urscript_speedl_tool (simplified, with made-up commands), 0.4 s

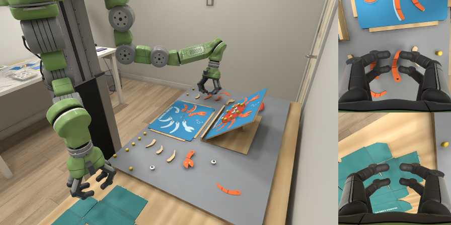R -250 506 409, 0 100 0, 79 0 61, 19, tips 18 -18 131, 18 18 131, -18 18 131, -18 -18 131. L 179 536 1034, -22 94 -27, -78 0 62, 16, tips 18 16 131, 18 -16 131, -18 -16 131, -18 16 131. Base. Camera 580, -3 53 85, 100 6 0

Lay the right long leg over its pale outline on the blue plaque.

right: speedl(in_tool([0.000, 0.000, 0.000, 0.00, 0.00, 0.00]), a=5)
right: rq_move(217)
right: set_thumb([0.000, 0.000, 0.000])
right: set_index([0.000, 0.000, 0.000])
right: set_middle([0.000, 0.000, 0.000])
right: set_ring([0.000, 0.000, 0.000])
left: speedl(in_tool([-0.009, 0.000, 0.044, 0.01, -0.01, 0.03]), a=5)
left: rq_move(223)
left: set_thumb([0.000, 0.000, 0.000])
left: set_index([0.000, 0.000, 0.000])
left: set_middle([0.000, 0.000, 0.000])
left: set_ring([0.000, 0.000, 0.000])
set_base([0.000, 0.000, 0.000])
